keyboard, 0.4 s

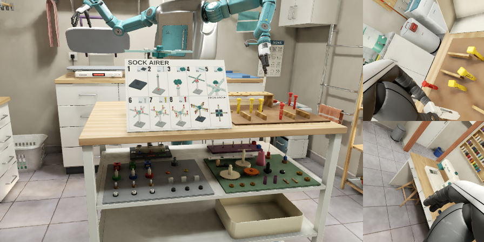R -658 -103 1927, 0 100 0, -59 0 -81, 96, tips 15 -12 123, 21 106 124, 4 106 125. L 419 120 1385, 21 98 -4, 19 0 98, 7, tips 15 -31 124, 16 -61 126, 6 -45 63. Base. Camera 1208, 1 27 96, 100 -2 0

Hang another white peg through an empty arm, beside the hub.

L> a87 r56 s15 e6 x7
